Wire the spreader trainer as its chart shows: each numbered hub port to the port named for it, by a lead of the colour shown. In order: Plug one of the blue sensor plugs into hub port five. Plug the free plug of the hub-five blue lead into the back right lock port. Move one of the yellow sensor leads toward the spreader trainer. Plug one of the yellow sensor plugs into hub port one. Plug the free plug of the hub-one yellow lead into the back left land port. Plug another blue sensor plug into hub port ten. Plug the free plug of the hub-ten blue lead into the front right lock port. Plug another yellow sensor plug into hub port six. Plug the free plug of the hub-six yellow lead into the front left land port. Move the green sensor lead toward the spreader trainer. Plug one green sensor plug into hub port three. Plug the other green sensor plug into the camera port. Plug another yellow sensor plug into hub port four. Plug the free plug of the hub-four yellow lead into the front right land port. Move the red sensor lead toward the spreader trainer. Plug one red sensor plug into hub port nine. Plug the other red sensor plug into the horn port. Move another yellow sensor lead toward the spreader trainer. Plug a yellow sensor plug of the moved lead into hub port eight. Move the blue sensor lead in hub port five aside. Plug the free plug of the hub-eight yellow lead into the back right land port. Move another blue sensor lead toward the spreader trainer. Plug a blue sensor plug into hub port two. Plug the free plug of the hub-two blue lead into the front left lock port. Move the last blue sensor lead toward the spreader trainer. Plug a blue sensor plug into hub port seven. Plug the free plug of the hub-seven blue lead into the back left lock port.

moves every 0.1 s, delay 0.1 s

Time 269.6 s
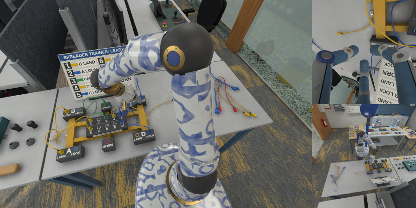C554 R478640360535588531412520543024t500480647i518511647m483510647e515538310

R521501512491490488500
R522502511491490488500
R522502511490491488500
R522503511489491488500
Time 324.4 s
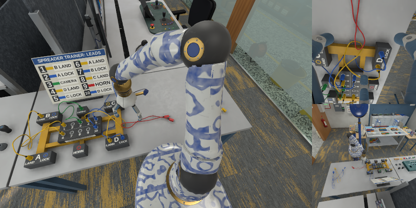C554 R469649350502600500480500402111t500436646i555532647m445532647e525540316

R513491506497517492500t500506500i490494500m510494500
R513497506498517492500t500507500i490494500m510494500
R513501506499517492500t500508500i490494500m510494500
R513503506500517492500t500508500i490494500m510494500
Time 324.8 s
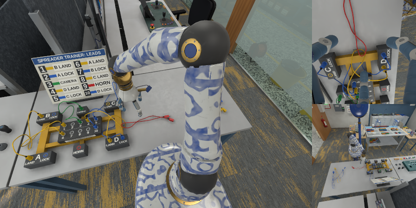C554 R475645352512599495456501410089t500443646i543525647m456525647e524539315

R513504507500516492500t500508500i490494500m510494500
R513505506501516492500t500508500i489494500m510494500
R513506506501516491500t500511500i489494500m511494500
R512506505501516491500t500512500i489494500m511494500
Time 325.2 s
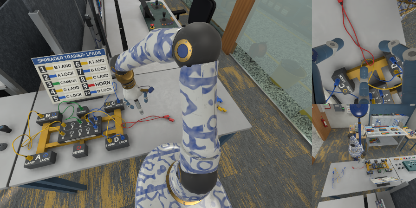C554 R481647354522597491435507424063t500454646i531518647m468518647e521541318

R512506506502516491500t500512500i489494500m511494500
R513506506502516491500t500512500i495497500m510494500
R513506506503515491500t500512500i495497499m505497499
R513507506503515491500t500512500i496498499m503498499
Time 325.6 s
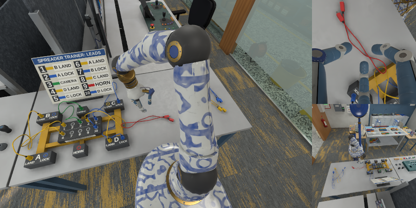C554 R487649357532594487421519442035t500469646i521512647m481511647e518544321

R513506505503515491500t500501500i496498499m504498499
R513506506504515490500t500504498i490494496m510494496
R513507506504515490500t500504500i499500500m500500501
R512508506504515490500t500506498i496498498m503498498
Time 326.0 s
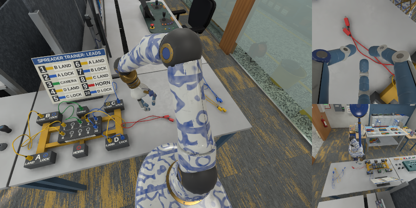C554 R493652359541590483413533462020t500477646i514508645m487508645e515547324

R513507506505514490500t500499501i504502502m495502502
R513508505506514490500t500499500i501500501m499500500
R513508505506514490500t500505499i495497498m505497498
R514510506506514490500t500500501i502501501m498501501
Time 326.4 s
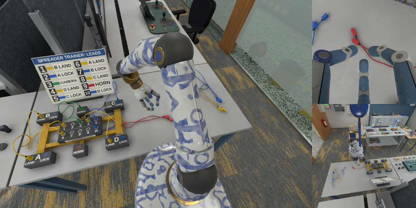C554 R499655361550584480413547485021t500479646i515509646m485508645e511551328

R514510506506513489500t500501500i499499500m501500500
R514511505506513489500t500498501i505503502m495503502
R514513505507513489500m497502501
R515516505508513489500e494516511
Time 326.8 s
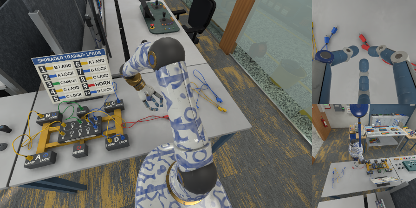C554 R505660364558578476421561507021t500480646i515509646m485509646e508556332

R516521504508512489500
R515529503507510491500
R513538500504506494500
R511540498502503497500
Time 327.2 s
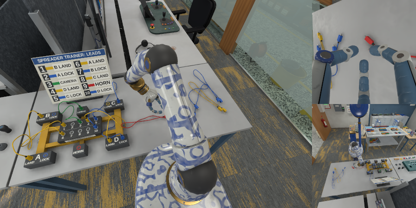C554 R512670365565571473434570526024t500480646i517510646m483510646e504565337

R508533498
R505521498
R502509499
hold
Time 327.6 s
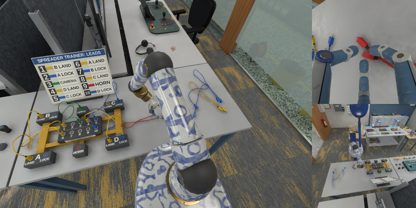C554 R515683364566570473435571527024t500480646i517510646m483510646e502573342

hold
R508502498500504501500
R516504496500509501500
R520506495500512500500
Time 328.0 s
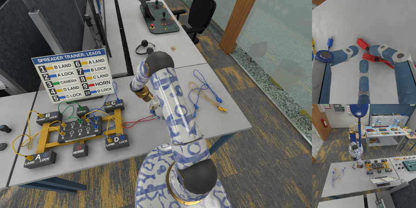C554 R517683364564571470436570530024t500480646i517510646m483510646e503574342

R520508495500511500500
R515510497500507500500
R509511497
R503509498500498500500
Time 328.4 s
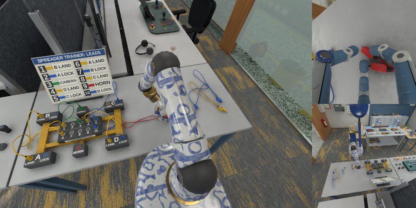C554 R524687362559571462440570538024t500480646i517510646m483510646e508575345

R501506499500494501500
R500503500500489501500
R499501500500487500500
R499502499500489499500
